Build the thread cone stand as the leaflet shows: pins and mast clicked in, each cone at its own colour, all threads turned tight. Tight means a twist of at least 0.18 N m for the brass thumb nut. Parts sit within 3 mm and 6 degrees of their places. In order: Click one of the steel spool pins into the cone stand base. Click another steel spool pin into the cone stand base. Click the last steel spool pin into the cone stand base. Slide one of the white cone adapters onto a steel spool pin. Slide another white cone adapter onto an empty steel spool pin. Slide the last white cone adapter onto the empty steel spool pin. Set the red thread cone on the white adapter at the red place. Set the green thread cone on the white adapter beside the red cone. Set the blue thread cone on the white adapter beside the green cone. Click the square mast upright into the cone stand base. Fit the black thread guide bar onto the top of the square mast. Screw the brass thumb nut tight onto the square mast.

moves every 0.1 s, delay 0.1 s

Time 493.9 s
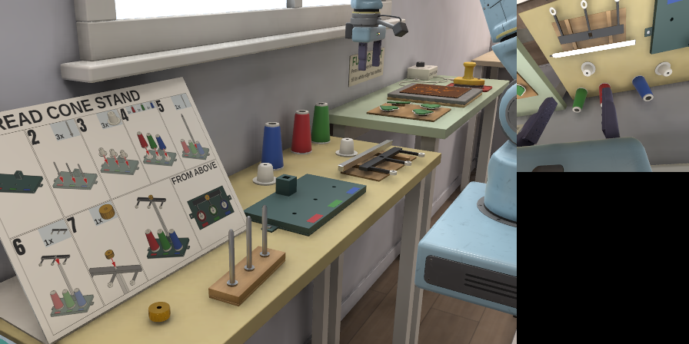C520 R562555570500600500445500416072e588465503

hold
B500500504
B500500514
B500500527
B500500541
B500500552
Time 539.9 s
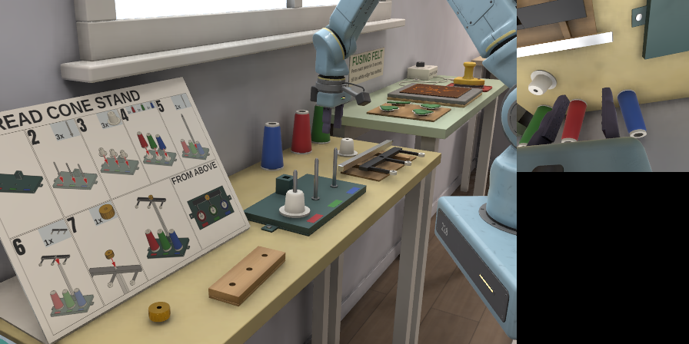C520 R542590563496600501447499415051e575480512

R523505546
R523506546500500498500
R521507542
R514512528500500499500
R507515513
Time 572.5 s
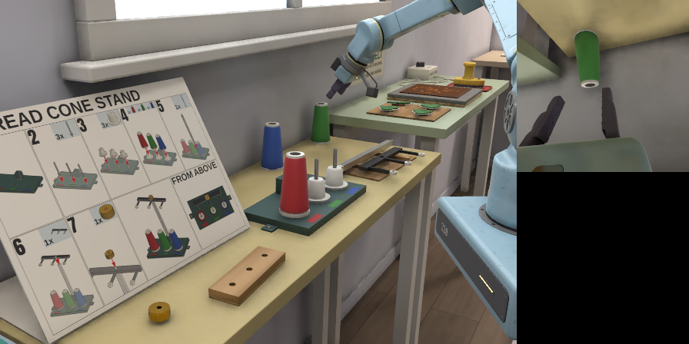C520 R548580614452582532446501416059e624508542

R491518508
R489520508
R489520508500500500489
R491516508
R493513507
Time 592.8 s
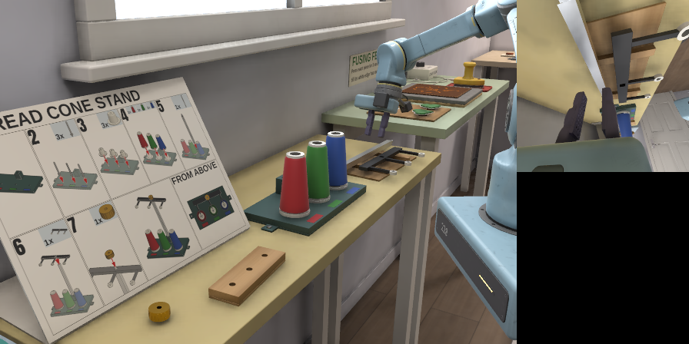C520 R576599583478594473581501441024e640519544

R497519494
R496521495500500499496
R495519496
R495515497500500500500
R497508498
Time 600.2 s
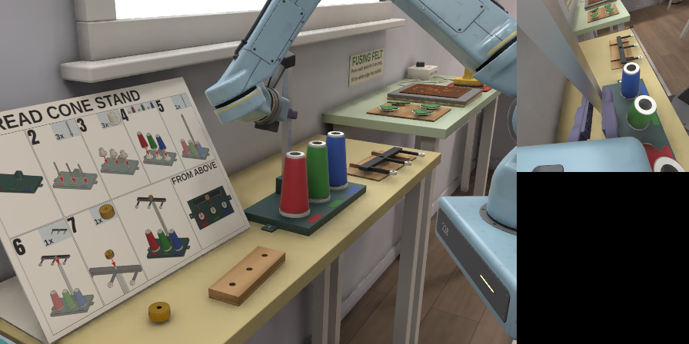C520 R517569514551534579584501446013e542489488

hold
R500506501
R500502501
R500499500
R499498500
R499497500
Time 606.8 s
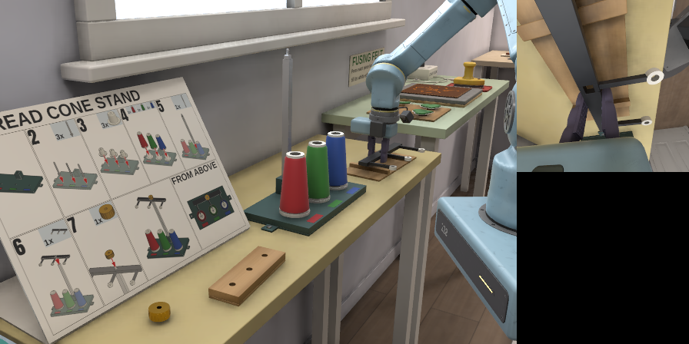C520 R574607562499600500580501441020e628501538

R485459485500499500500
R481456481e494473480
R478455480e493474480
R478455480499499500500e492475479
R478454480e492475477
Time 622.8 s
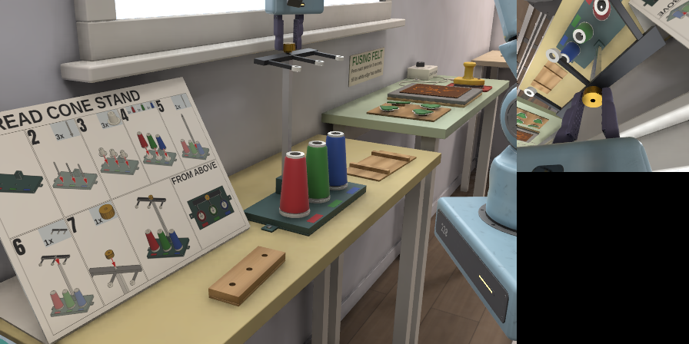C520 R512537512499600500405499469026e587462488

R501500506499553500500e496499494
R503500505499553500500e497498494
R504500505499553500500e498498493
R505500504499552500500e498498492
R506500503499552500500e499498492
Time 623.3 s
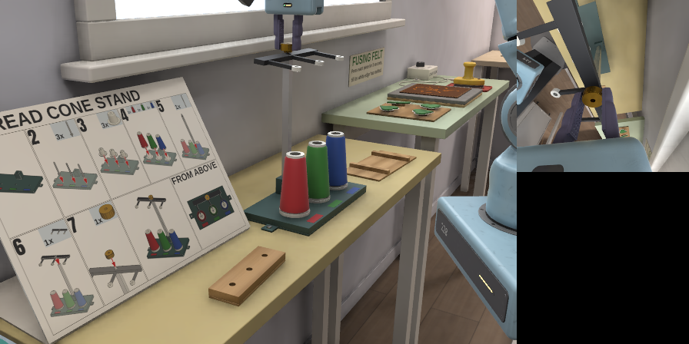C520 R512537515499600500423499564026e585461484

R506500502499553500500e500497492
R507500500499552500500e500497492
R506500499499546500500e501498493
R505500498499538500500
R503500498499522500500
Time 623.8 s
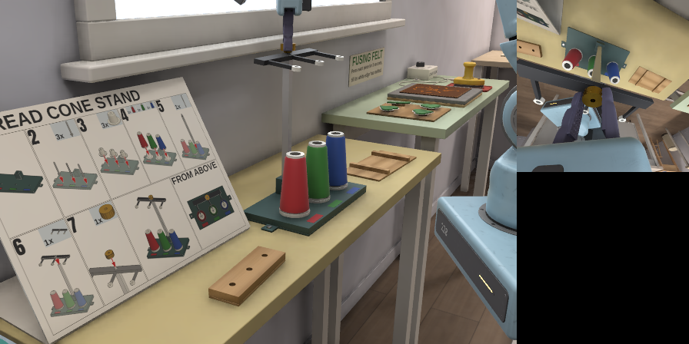C520 R514537516499600500501500600026e585460480

hold
hold
R500500498499499500510
hold
hold
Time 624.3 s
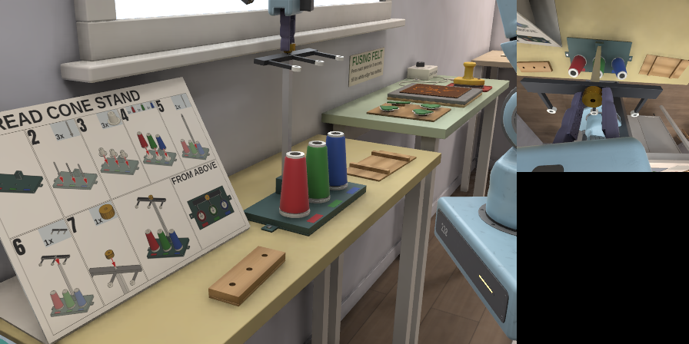C520 R515537516499600501528500596027e585460479

hold
R500500499500497500500
R498500500500483500500
R496500502500467500500
R494500501500455500500
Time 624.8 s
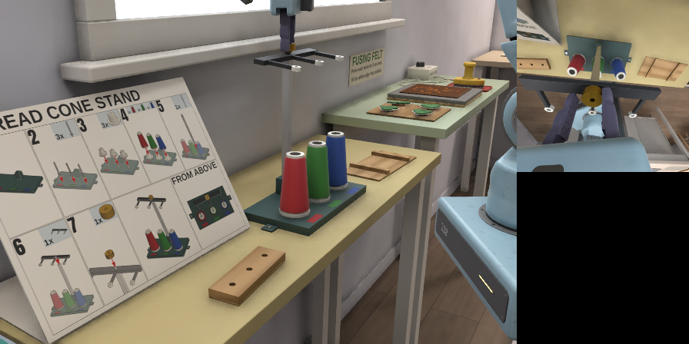C520 R515537516499600500518500598037e584460479

R494500499500449500500e500503511
R494500497500446500500e501503512
R494500497500446500500
R494500495500447500500
R496500494501447500500
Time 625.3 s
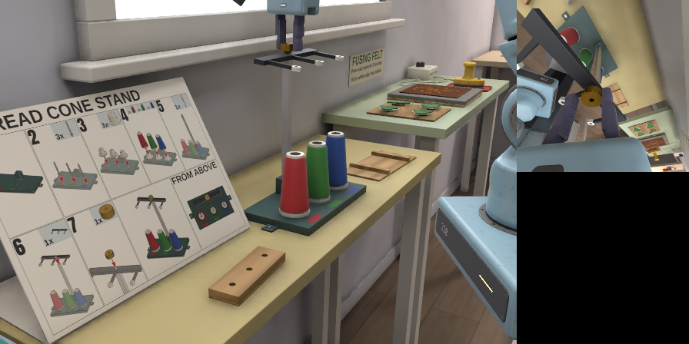C520 R512537516499600500431500573037e584461484

R498500493501447500500e503502508
R499500492500446500500
R500501493500446500500
R501501493501447500500
R503500494501448500500e506501507
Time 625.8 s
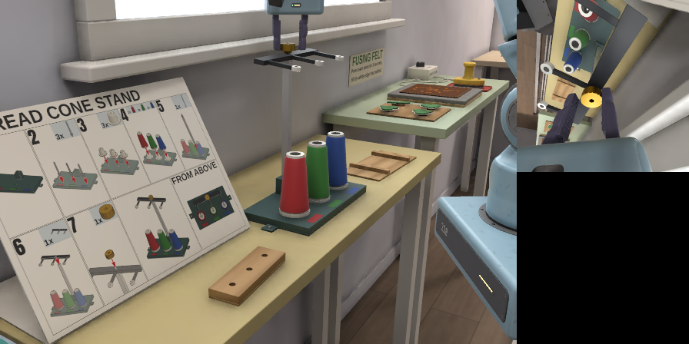C520 R511537512499600500402499479037e586462488

R505500494500448499500e508501509
R506500496500448499500e508501507
R506500496500447500500e509501507
R507500497500447500500e510502508
R507500500500447500500e510502510
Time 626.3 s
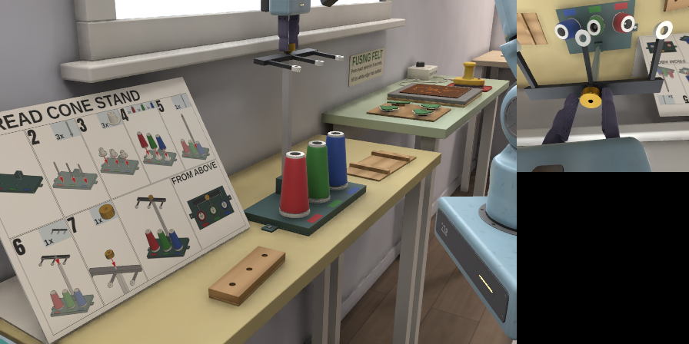C520 R513537509500600500466500406037e590463492

R507500501500447500500e510503511
R507501502500448500500e510504513
R506501503500447500500e510506515
R505500505500448500500e509507516
R505500506500449500500e508508517
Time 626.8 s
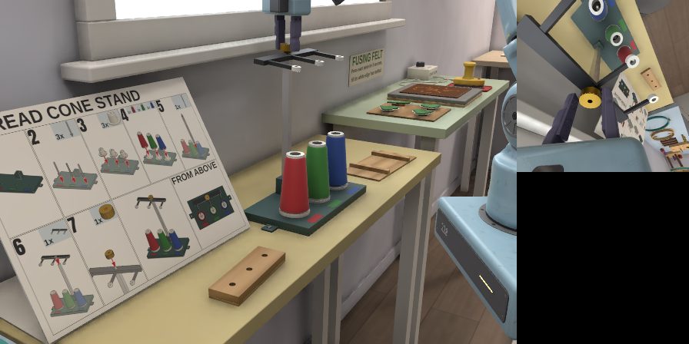C520 R517537510500600500562500422037e596465499

R503500506500449500500e507509518
R502500506500450500500e505510519
R500500507500449500500
R499500508500449500500
R497500506500451500500
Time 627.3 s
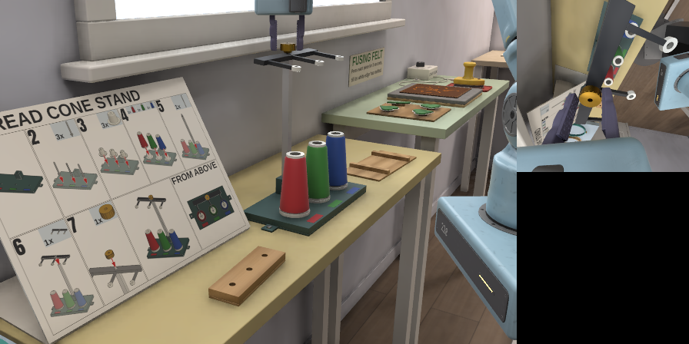C520 R519537513500600500600500506037e599470508

R496500503500457500500
R496500501500468500463e497509512
R497500501500486500500
hold
hold
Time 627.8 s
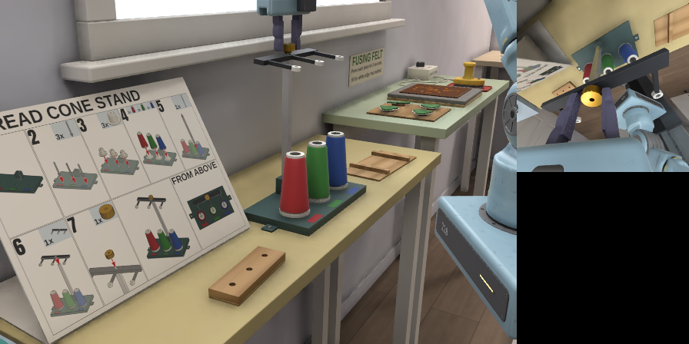C520 R517537515499600500574500567028e598474515

hold
hold
R500500499500510500500
R501500497500525500500
R501501496500539500500
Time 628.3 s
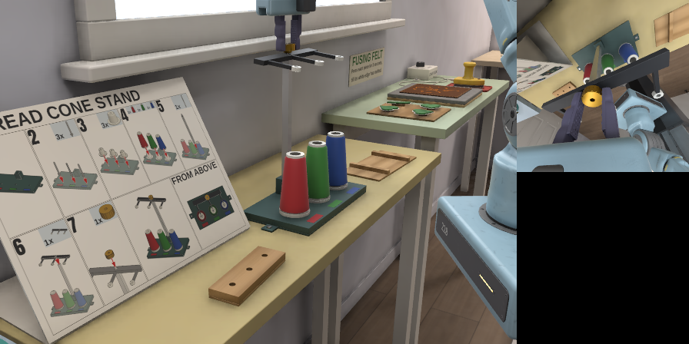C520 R517537515500600500578500563026e598474514

R501501495500546500500e500491486
R500501494500551500500e499490485
R499501494500552500500e497489483
R498501495500552500500e496490482
R497501495500551500500e495491482
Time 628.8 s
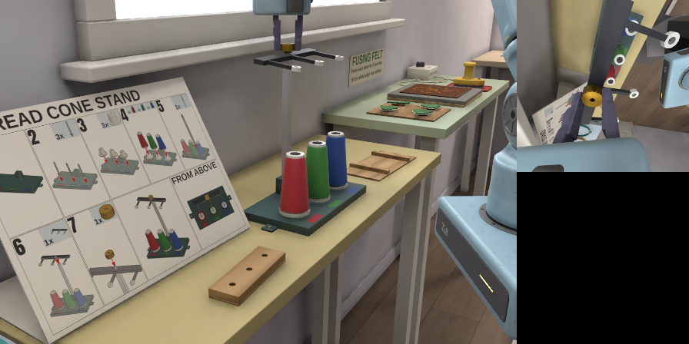C520 R518537512500600500598500482026e598469506

R497501495500553500500e494491482
R496501496500554500500e493492483
R495501497500553500500e492494485
R495500498500553500500e492495486
R495500499500552500500e492496487
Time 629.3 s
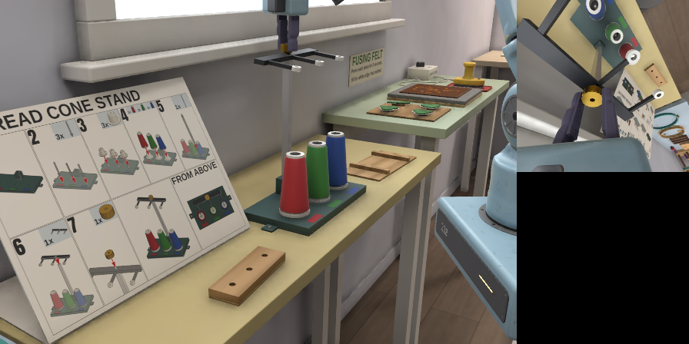C520 R516537510500600500547500412026e594464497

R495500500500553500500e492496488
R495500501500553500500e492497490
R496500502500553500500e492497491
R497500503500554500500e493498491
R498500504500553500500
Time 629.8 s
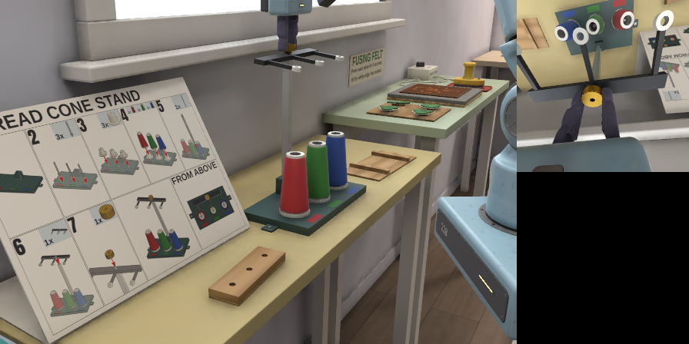C520 R512537511500600500442500419026e589463491

R498500504500553500500
R499500504499554500500
R501500504499553500500e497499494
R502500504500553500500e498499495
R502500504499553500500
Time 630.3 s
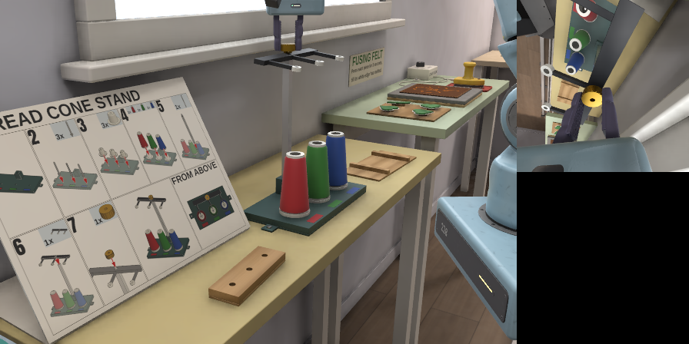C520 R511537514500600500400500507026e586462487

R503500503499554500500
R504500502500552500500
R505500502500553500500
R505500501499554501500e501497493
R505500500499553501500e502497494
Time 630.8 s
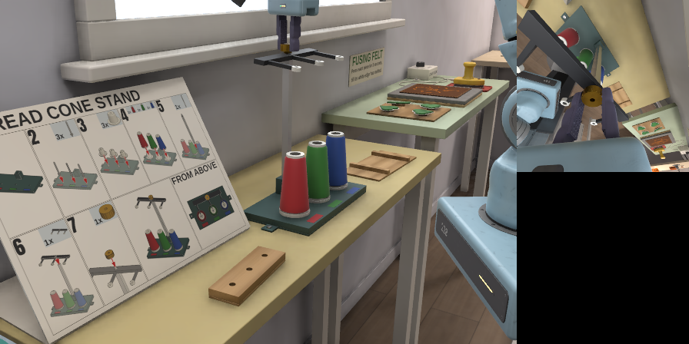C520 R513537516500600500452500588026e584461482

R505500499499546500500e501497493
R503500498500538500500e501498494
R501500498500521500500
hold
hold
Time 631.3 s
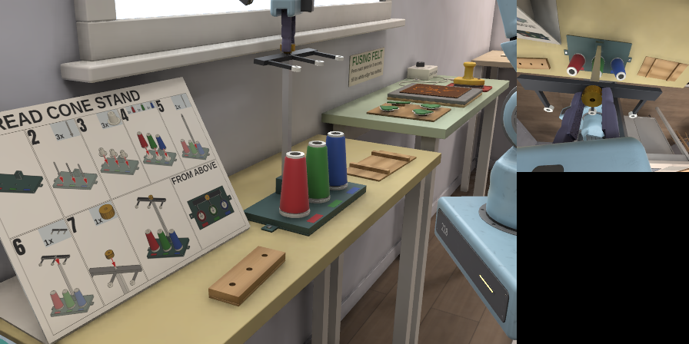C520 R516537516500600500525500597026e585460480

R499500499499500500510
hold
hold
hold
R499500499500495500500
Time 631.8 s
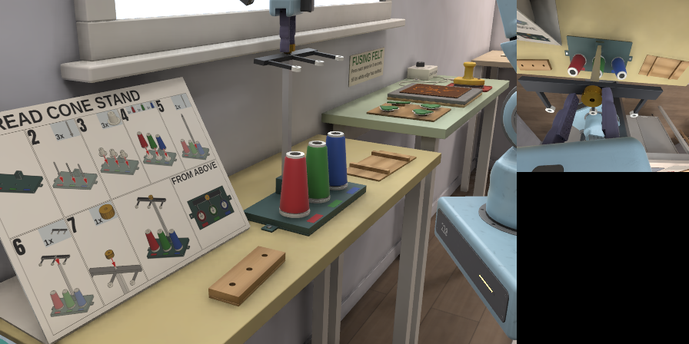C520 R516537516500600500526500596037e585460480

R497500501500481501500
R495499502500466501500
R494500501500455500500
R493500499500448500500
R494500497501447500500
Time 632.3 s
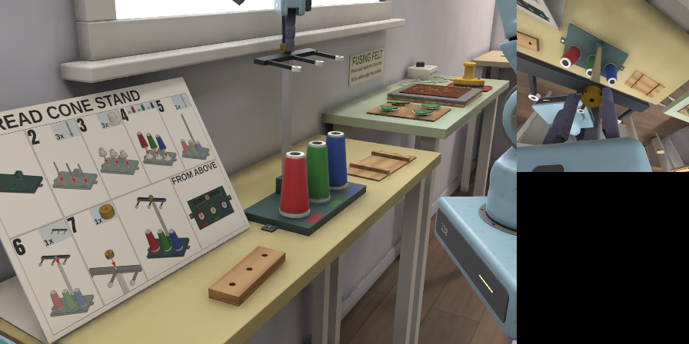C520 R514537517499600500481500598037e584461482

R494500496501447500500e501503510
R495500495500447500500e502503511
R496500495500447500500e502503509
R498500492501446500500e503502507
R499500492501447500500
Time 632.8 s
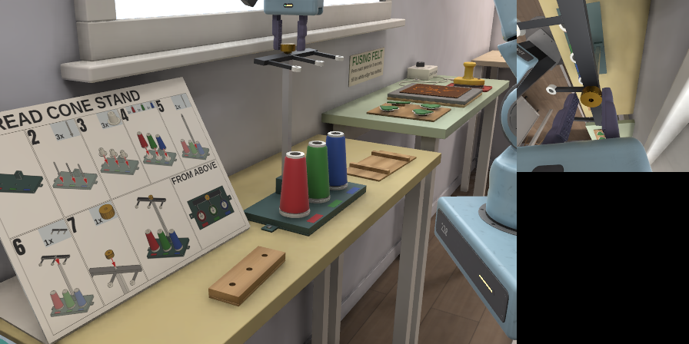C520 R511537514499600500407499536037e585462486

R501500493500447500500
R502501493500447499500
R503501494501447499500e506501508
R504500494500447500500e509501508
R506500496500448500500e509501507
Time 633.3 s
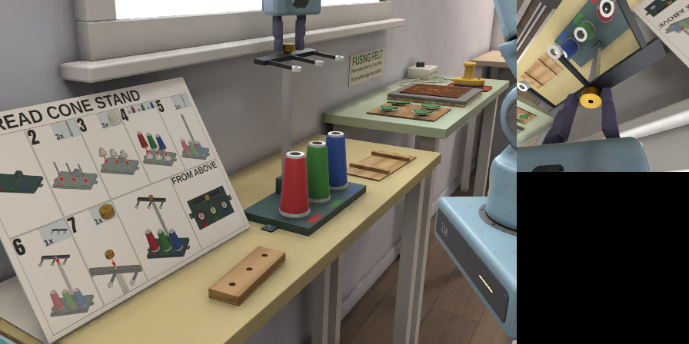C520 R511537510500600500421500439037e588462490

R506500496500448500500e509501508
R507500498500447500500e510501509
R508500500500447500500e510502510
R507500501500446500500e510503511
R507501502500446500500e510505513
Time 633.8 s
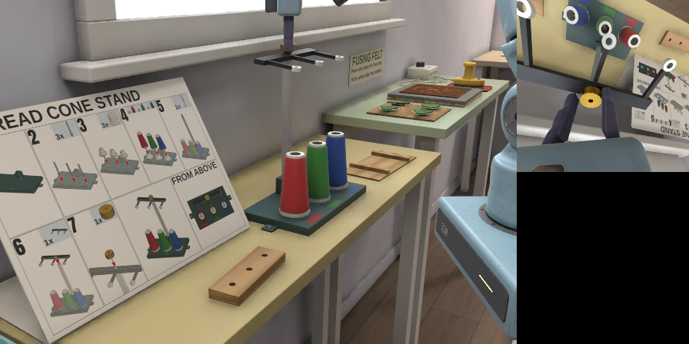C520 R515537509500600500508500400037e593463494

R506501504500447500500e510506515
R505500505500447500500e509507517
R504500506500448500500e508508518
R503500506500448500500e507510519
R502500507500449500500e506511519
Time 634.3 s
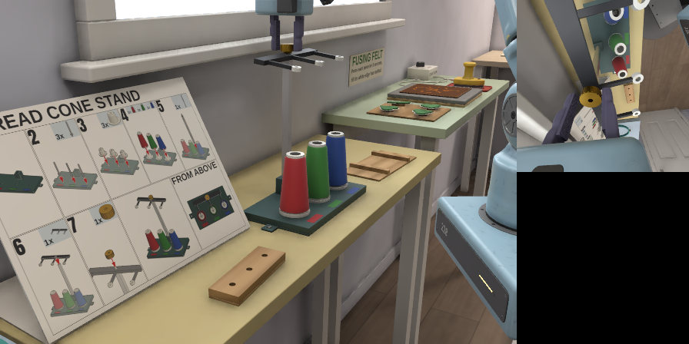C520 R518537511500600500589500455037e598467503

R500500507500450500500e504511518
R499500507500450500500e502512518
R497500505500454500500e500511516
R495500503500457500463e497510513
R496500501500472500500e497507508
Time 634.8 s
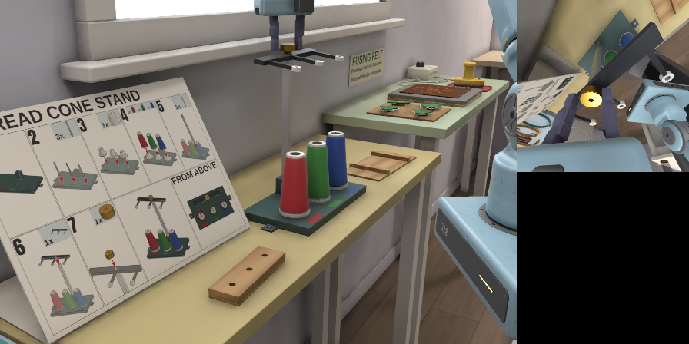C520 R518537515499600500589501545037e599473513

R498500500500489500500
R498500500500498500500
hold
hold
hold
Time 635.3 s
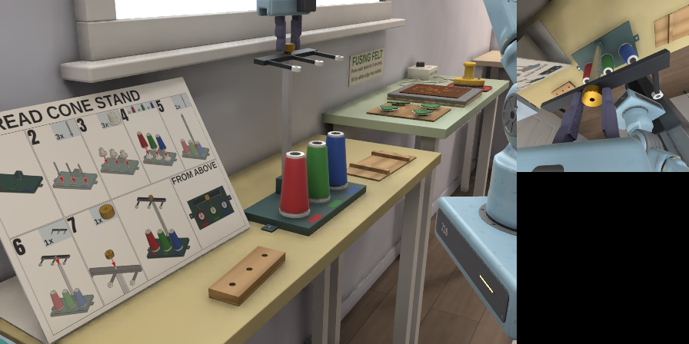C520 R517537515499600500574501567027e598475515

R500500499500513500500
R501500497500529500500
R501500496500541500500
R500500495500547500500e499490486
R500501495500551500500e498490485
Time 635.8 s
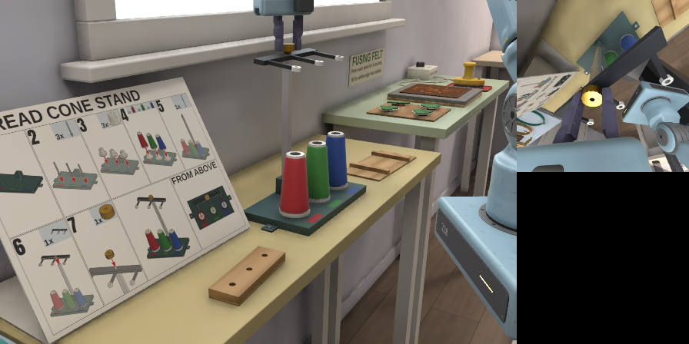C520 R518537514499600500590501544026e598472511

R499501495500553500500e497489483
R498501495500554500500e496489482
R497501495500553500500e494490482
R496501496500552500500e493492482
R496500497500553500500e493493483
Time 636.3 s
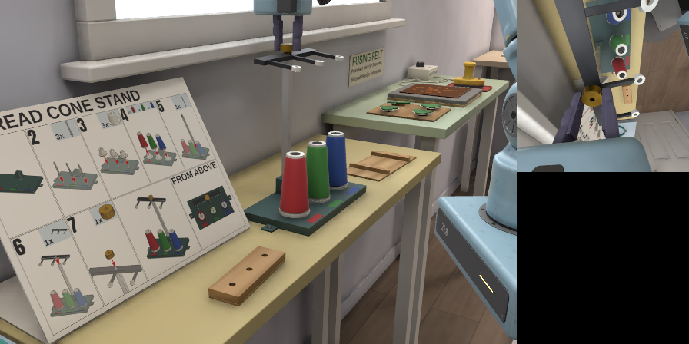C520 R517537511499600500582500442027e596466502

R496500498500553500500e492494485
R495500499500553500500e492494486
R495500500500552500500e491496487
R496500501500552500500e492497489
R496500502500554500500e492497490
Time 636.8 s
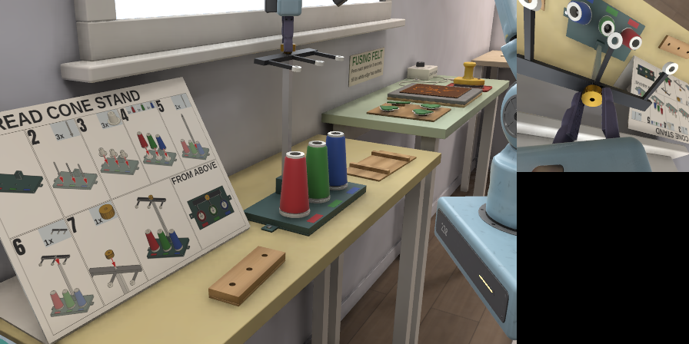C520 R514537510499600500495500400027e592463494

R496500502500554500500e492497491
R497500503500554500500e493498491
R498500504499553500500
R499500504499553500500
R500500504499554500500
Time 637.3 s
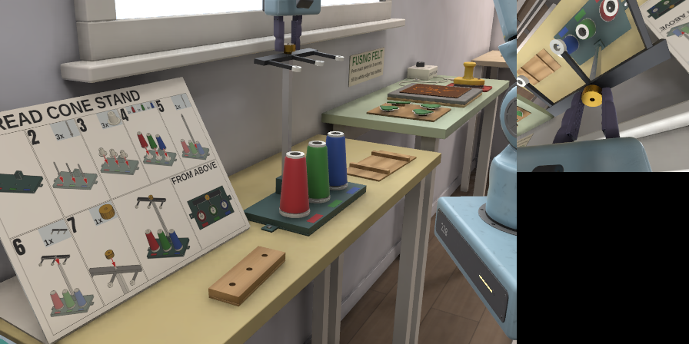C520 R512537512499600500413500451026e587462489

R501500504499553500500e497499494
R502500504499552500500e498499495
R503500503499554501500e498498494
R503500503499554500500
R504500502499552500500
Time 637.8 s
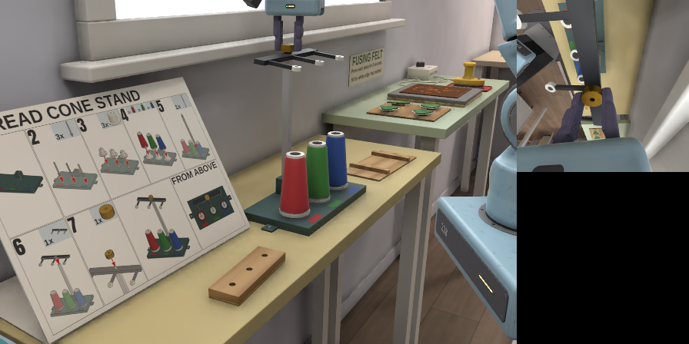C520 R512537515500600500413500549026e585462486

R505500501500553501500
R505500500499553501500
R504500499499550500500
R504500498500545500500e502498495
R503500498499536500500
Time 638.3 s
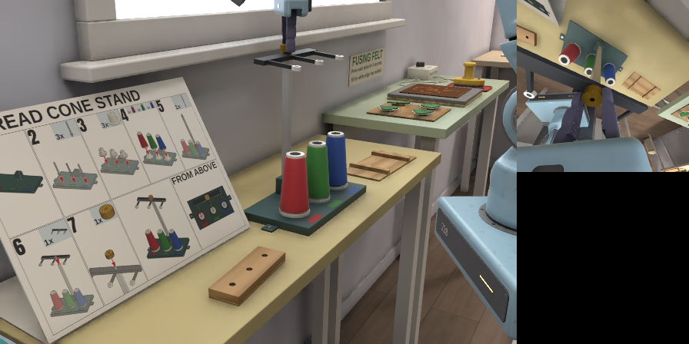C520 R515537516500600500493500600026e584460480

R501500499499517500500
R499500498500504500500
hold
hold
R499500499500500500510
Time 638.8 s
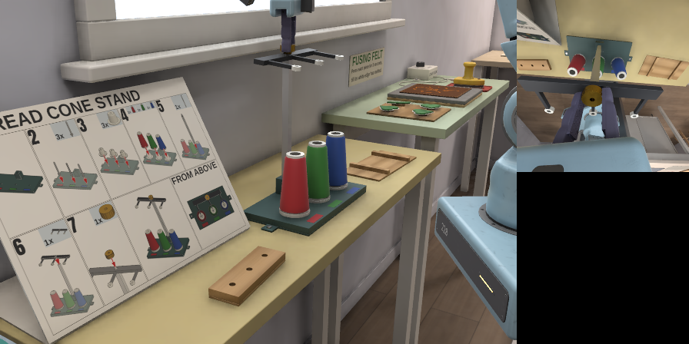C520 R516537516500600500526500597026e585460480

hold
hold
hold
R498500499499493500500
R496500501499477500500
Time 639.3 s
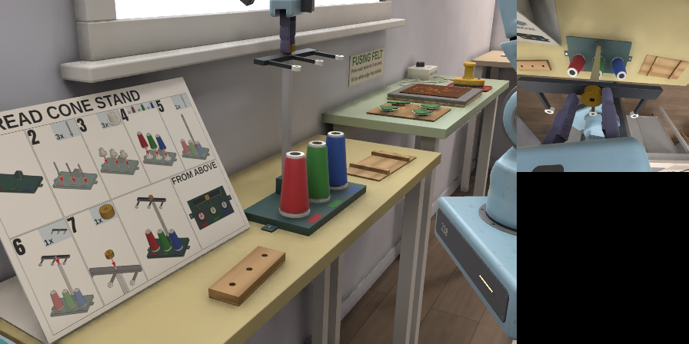C520 R516537516500600500526500597037e585460479

R495499502500463501500
R494499501500454501500
R493500498500448500500
R493501497501447499500e500504511
R494500495501446500500
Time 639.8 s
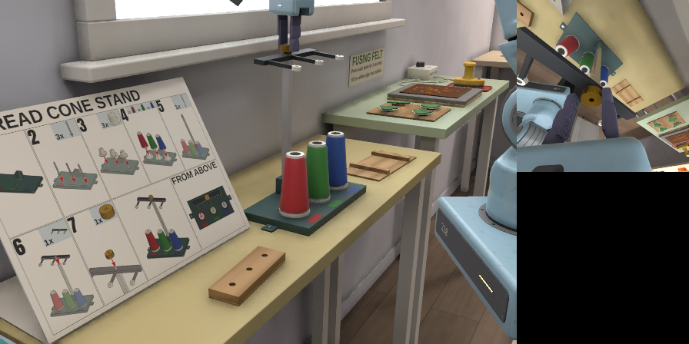C520 R512537516499600500450500586037e584461483

R496500495500446500500
R496500493500446500500
R498500493500448500500e504502508
R500500493500448500500e505501508
R501501493500447500500e505501507
